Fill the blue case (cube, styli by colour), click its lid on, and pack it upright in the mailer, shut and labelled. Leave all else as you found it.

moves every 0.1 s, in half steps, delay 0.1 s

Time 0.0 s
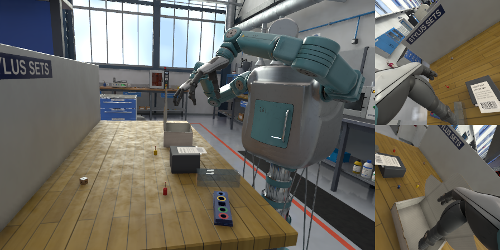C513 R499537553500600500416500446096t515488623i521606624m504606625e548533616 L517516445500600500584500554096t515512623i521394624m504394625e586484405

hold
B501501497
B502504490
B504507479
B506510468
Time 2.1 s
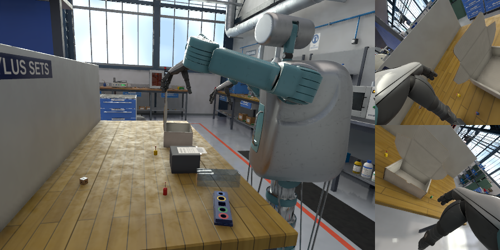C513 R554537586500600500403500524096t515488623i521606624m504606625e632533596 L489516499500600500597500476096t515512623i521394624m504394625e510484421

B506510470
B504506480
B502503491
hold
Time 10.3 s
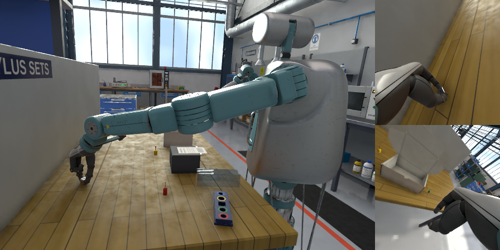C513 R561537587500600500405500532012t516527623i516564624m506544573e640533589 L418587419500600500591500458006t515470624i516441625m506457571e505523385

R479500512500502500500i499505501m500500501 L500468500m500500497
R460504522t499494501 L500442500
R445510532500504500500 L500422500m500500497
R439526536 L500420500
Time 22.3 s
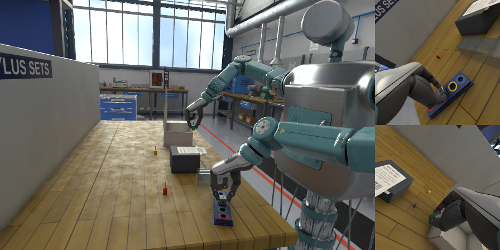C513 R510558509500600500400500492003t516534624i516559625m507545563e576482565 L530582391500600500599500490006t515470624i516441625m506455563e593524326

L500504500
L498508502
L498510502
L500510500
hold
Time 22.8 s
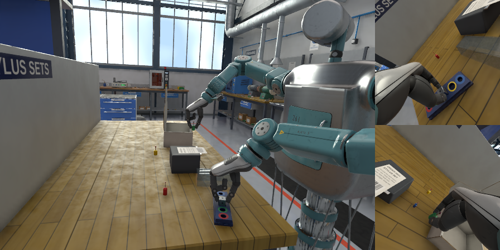C513 R510558509500600500400500492003t516534624i516559625m507545563e576482565 L529584391500600500599500490006t515470624i516441625m506455563e593525327

L500502500
hold
hold
hold
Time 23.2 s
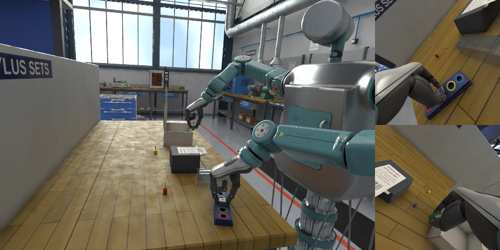C513 R510558509500600500400500492003t516534624i516559625m507545563e576482565 L529585391500600500599500490006t515470624i516441625m506455563e593525327

L500500500t501495499i501505499
Rt500508498i501491498 Lt499500500i500501500
Lt500501500i500499500
Lt500502500i500498500
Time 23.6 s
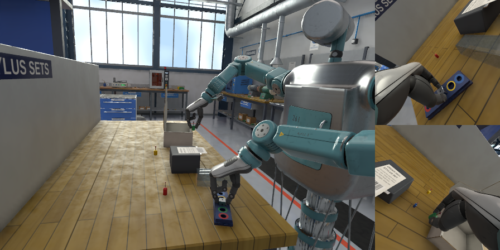C513 R510558509500600500400500492003t516534624i516559626m507545562e576482565 L529585391500600500599500490008t515471624i516440626m506455563e593525327

Lt500502500
Lt500502500i499497500
Lt500507500i499489500m500501504
Lt500505500i499491500
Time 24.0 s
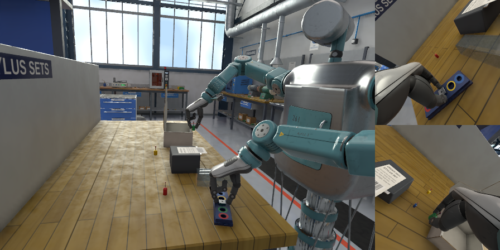C513 R510558509500600500400500492003t515533624i516558626m507545562e576482565 L529585391500600500599500490012t515473624i515437626m506455563e593525327

Li500494500m500501508
hold
Lm500500503
Lm500500502
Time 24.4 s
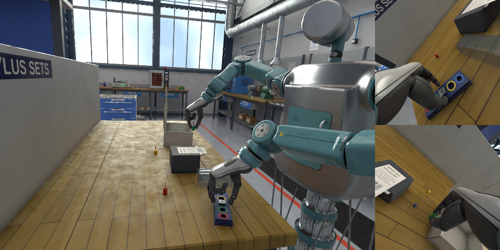C513 R510558509500600500400500492003t515533624i516558626m507545562e576482565 L529585391500600500599500490019t515478624i515429626m506457571e593525327

L500490500m500500502
L500472500
L500450500m500500502
L500432500m500500502
L500430500
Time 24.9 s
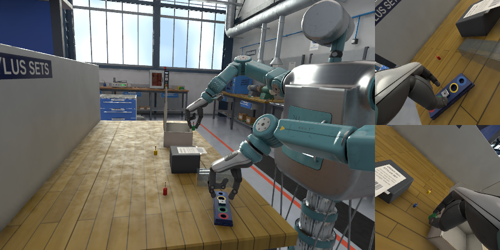C513 R510558509500600500400500492003t515533624i516558626m507545562e576482565 L529579391500600500599500490020t515478624i515429626m507457573e593523326

L500444500e494466497
L500466500
L500486500
hold
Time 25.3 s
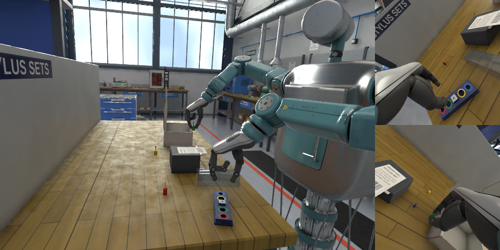C513 R510558509500600500400500492003t515533624i516558626m507545562e576482565 L529567391500600500599500490020t515478624i515429626m507457574e592516325

hold
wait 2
R500500502
R499496508500502500500
R496490519500504500500
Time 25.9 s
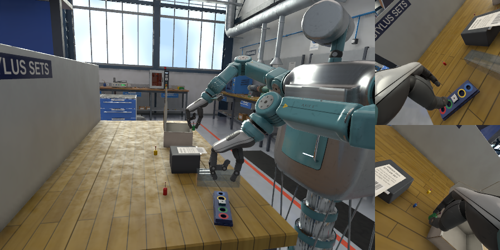C513 R510558510500600500400500492003t515533624i516558626m507545562e576482566 L529567391500600500599500490020t515478624i515429626m507457574e592516325

R493484529500508500500e522514516
R494480541500512500500e530528523
R497476549500514500500e537542526
R499476550500514500500e537558526
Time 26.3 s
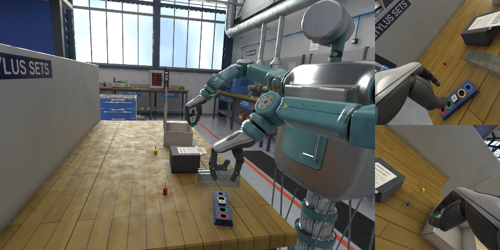C513 R509555516500600500400500499003t515533624i516558626m507545562e580485568 L529567391500600500599500490020t515478624i515429626m507457574e592516325

R500480544502512500500
R503484532502510500500e519550512
R506490520502508500500e515548507
Re508554503
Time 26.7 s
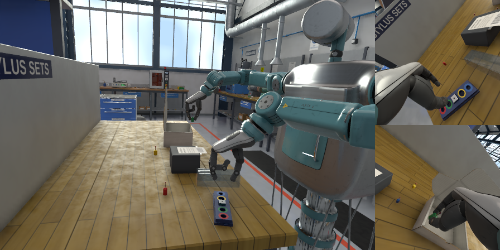C513 R509550525500600500400500507003t515533624i516558626m507545562e587497573 L529567391500600500599500490020t515478624i515429626m507457574e592516325

R504498498500500500500e500572498
R501496488500496500500e491590491
R502492478500494500500e480592480
R505494467500490498500i502490497e471590471 L502502500
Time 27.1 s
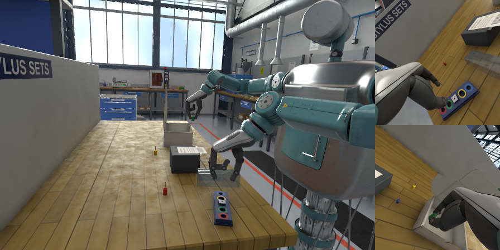C513 R509550523500600500400500506003t515533624i516558626m507545562e587512573 L529567391500600500599500490020t515478624i515429626m507457574e592516325

R500488458500486500500e464576465
R500486456502484500500e462558466
R500486460502486500500e465542467
R499488468500490500500e471528475
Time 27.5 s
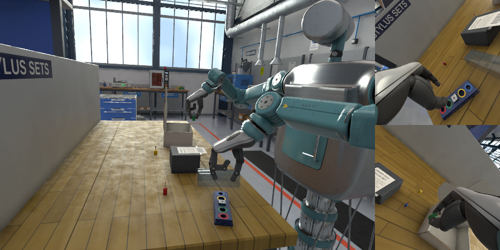C513 R510547514500600500400500495004t515533624i516558626m507545562e578530564 L529567391500600500599500490020t515478624i515429626m507457574e592516325

R500492480500492500500e482516484
R501496492
hold
R500500500
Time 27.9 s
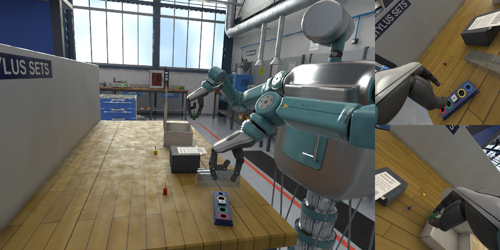C513 R510546511500600501400500492004t515533624i516558626m507545562e576532562 L529567391500600500599500490020t515478624i515429626m507457574e592516325

hold
hold
R502502484 L509498489500498500500
R504508461498498500500 L519492472500496500500
R509514431500494500500 L533488450500494500500
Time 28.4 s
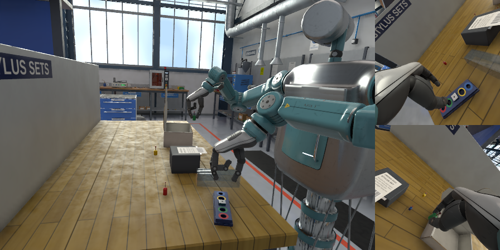C513 R510546509500600500400500491004t515533624i516558626m507545562e575533562 L531566390500600500600500491020t515478624i515429626m507457574e593516324

R513518408500492500500 L546484435500492500500
R514520394500492500500 L555480424500492500500
R515522388500490500500 L558478420500490498500
R515522388500490500500e447518433 L559478422500490498500
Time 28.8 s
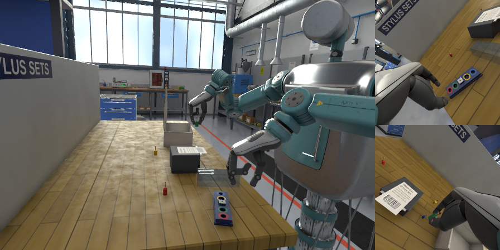C513 R513550490501600500401501486004t515533624i516558626m507545562e566539551 L541563376499600500600501497020t515478624i515429626m507457574e606513316

R515524388498492500500e451512431 L555480426500490500500
R513524390498492500500 L542484440498492500500
R515524388500490500500 L530488457
R513524388500490500500 L516494476500498498500
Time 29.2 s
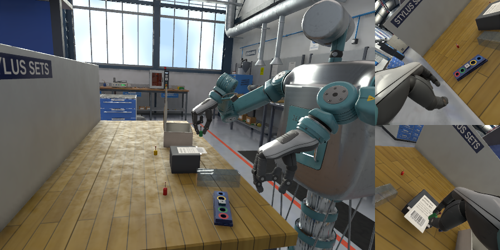C513 R517556463500600500402500478004t515533624i516558626m507545562e554545530 L552559361499600500600501503020t515478624i515429626m507457574e629508309

R513522388498492500500 L507498489
R515522390498492500500
R515522390500490500500
R515524388500490500500t502509498
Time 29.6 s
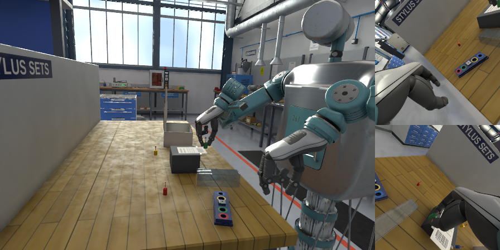C513 R520560442501600500404501473004t515533624i516558626m507545562e551547515 L553558359500600500600500504020t515478624i515429626m507457574e631508309

R515524388498490500500e492494416
R515524388498490500500e483472427
R513522390498492502500e479460430
R513522390498492502500e492470422
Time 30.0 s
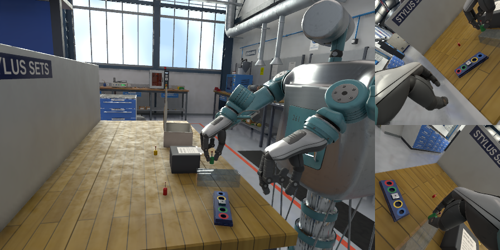C513 R524566415500600500406500466004t516533624i516558626m507545562e547543492 L553558359500600500600500504020t515478624i515429626m507457574e630508309

R515522390498490500500e508484415
R515522390498490498500e508474417
R514522396498492500500e500456422
R510518415498494500500e500450438
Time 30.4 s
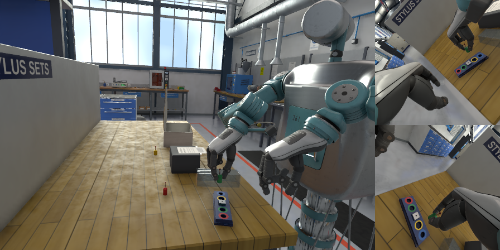C513 R527570395500600500408501460004t516533624i516558626m507545562e549540479 L553558359500600500600500504020t515478624i515429626m507457574e630508309

R506512439498496500500e502460456
R503506466e502476476
hold
hold
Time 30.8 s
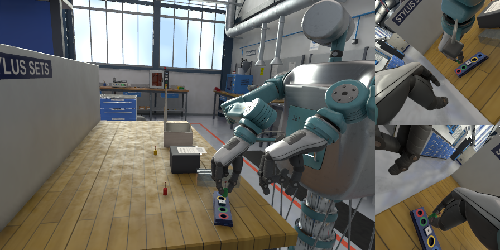C513 R529572384500600500409500458004t516533624i516558626m507545562e549531468 L553558359500600500600500504020t515478624i515429626m507457574e630508309

hold
hold
R498520502500498500500e496498504
R494540503e497498506
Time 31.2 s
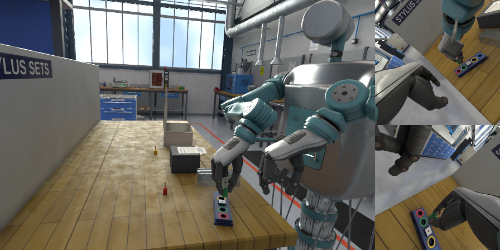C513 R529574384500600500409500458004t516533624i516558626m507545562e549531468 L553558359500600500600500504020t515478624i515429626m507457574e630508309

R494548503e496496504
R500542500e496494500
R500524500e498496500
hold
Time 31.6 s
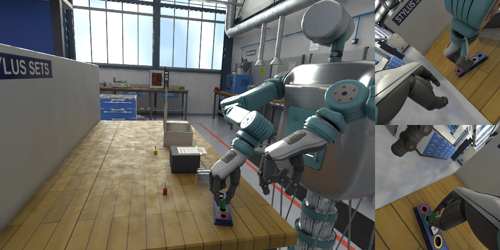C513 R528582384500600500409500458004t516533624i516558626m507545562e548530469 L553558359500600500600500504020t515478624i515429626m507457574e630508309

hold
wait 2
R500506500
R502510500
R502512500
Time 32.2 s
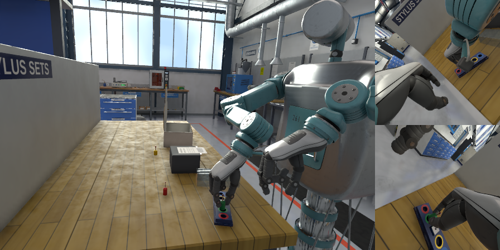C513 R528582384500600500409500458004t516533624i516558626m507545562e548530469 L553558359500600500600500504020t515478624i515429626m507457574e630508309

R500512500
R500508500
hold
hold
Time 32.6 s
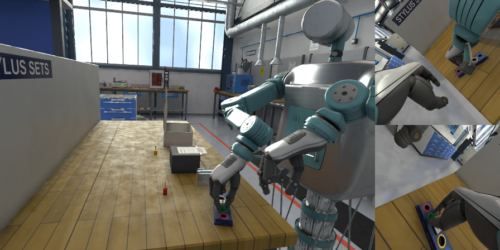C513 R528584384500600499409500457004t516533625i516558626m507545562e549531469 L553558359500600500600500504020t515478624i515429626m507457574e630508309

hold
hold
hold
Rt500506499i500494498 Lt500497500i500503500
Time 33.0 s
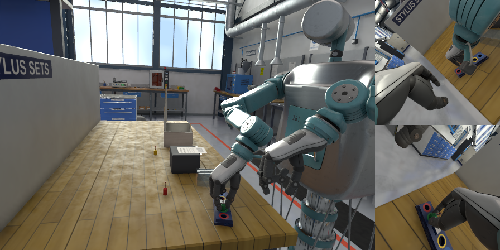C513 R529584384500600499410500457004t516533625i516558626m507545562e549531469 L553558359500600500600500504020t515478624i515429626m507457574e630508309

Rt500501500i500499500 Lt500496500i500505499
Rt500499500i500501500 Lt501500500i500502500
Rt500499500i500502500 Lt500499500
Rt500498500i500502500
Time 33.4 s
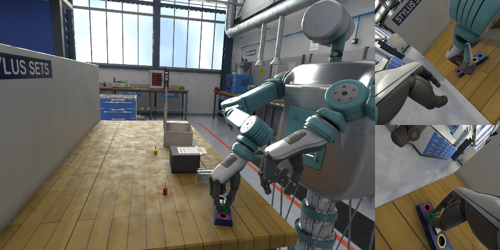C513 R528584384500600499409500457006t516531625i516559626m507545562e549531469 L553558360500600500600500504016t515476624i515431626m507457574e630508309

Rt500498500i500503500
Rt500493500i499509500m500500502
Rt500491499i499512499m500497504
Rt499490499i499511499m500499505
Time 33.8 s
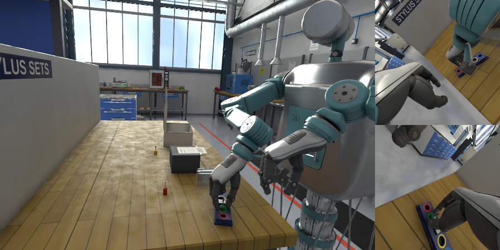C513 R528585384500600500409500457014t516526625i516566625m507544564e549531469 L553558359500600500600500504016t515475624i515431626m507457574e630508309

Ri499508499m500499507
R500494500t499500500i499504500m500500506
R500474500t500504501i500498501m499500506
R501454506i500496501
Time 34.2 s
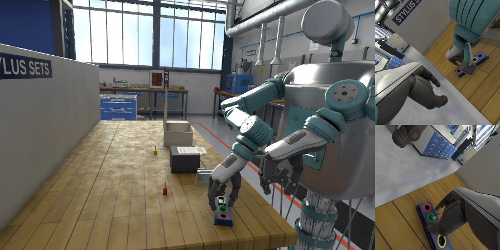C513 R529584384500600500409500458022t515521624i515573625m507543571e549531469 L553558359500600500600500504016t515475624i515431626m507457574e630508309

R503444526500496500500t500503500
R507444552500490500500i500497500e466476558 L494502505
R512460579500482500500e463482588 L478504518
R514476597500478498500 L457508532
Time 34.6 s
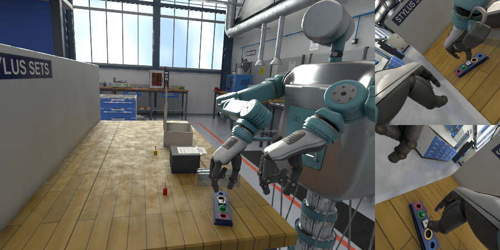C513 R530573392499600499412499453016t515525624i515570626m506543574e544527475 L552559360500600500600500504016t515475624i515431626m507457574e630508309

R514484605502478498500 L434514549e408516523
R517486607502478498500 L418518560500498500500e389516535
R517484607502476500500 L410518565
R515484607500476500500 L410518569
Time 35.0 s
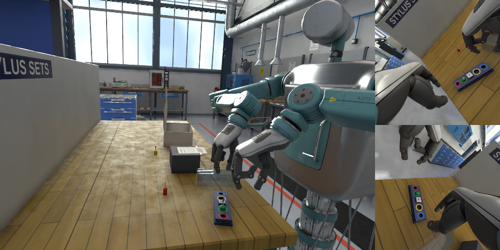C513 R533568416500600499422499437016t515525624i515569626m506543574e539526505 L535562372501600500600499504016t515475624i515431626m507457574e606512316

R517484607500478498500e516480623 L410516569
R517486607502478498500e526474622 L408516569
R516484605502476498500e536472621 L408518567
R516486605500476498500e550474620 L410518567500498502500
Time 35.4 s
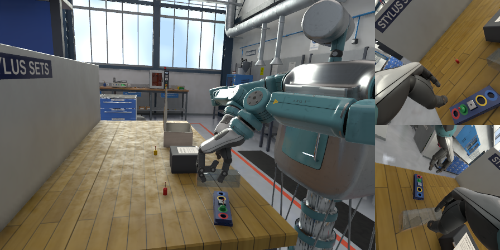C513 R535565436500600499432499427016t515525624i515569626m506543574e541522524 L518565385501600500600499504016t515475624i515431626m507457574e590514326

R517486607500478500500e562466618 L410518567
R517484607502478500500 L410520567
R516482605502478498500 L414522563
R514484603500478498500 L421522556
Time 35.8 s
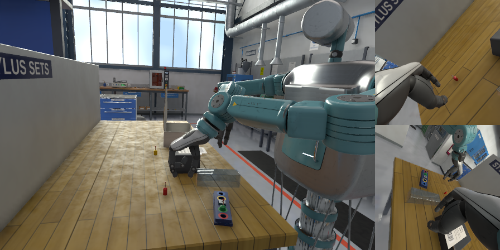C513 R538562459500600500445500416016t515525624i515569626m506543574e554515550 L498569399501600500600499505016t515475624i515431626m507457574e575517344

R514486599500478500500 L440518544
R513488589500480500500 L461512528
R510490565500484500500 L481506512
R506492542502490500500
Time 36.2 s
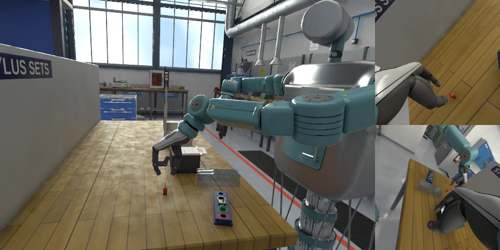C513 R541559480500600499459499409016t515525624i515569626m506543574e577507569 L487573407500600500600500505016t515475624i515431626m507457574e567519361

R502496520 L498500498
hold
R500502502500500498500
hold
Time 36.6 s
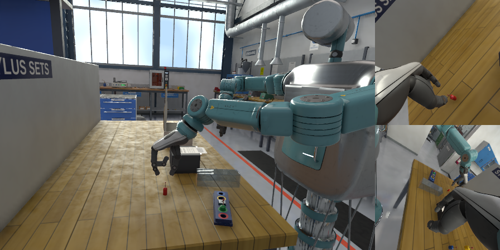C513 R542558483500600500461500408016t515525624i515569626m506543574e580506571 L487573407500600500600500505016t515475624i515431626m507457574e567519361

R500500500
hold
hold
L502516500
L504534500
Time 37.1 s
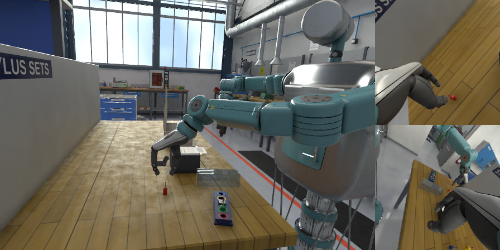C513 R542558483501600500461500408016t515525624i515569626m506543574e580506571 L487573407500600500600500505016t515475624i515431626m507457574e567519361

L504544500e503516506
L502546502e503514508
L500540500
L500532500
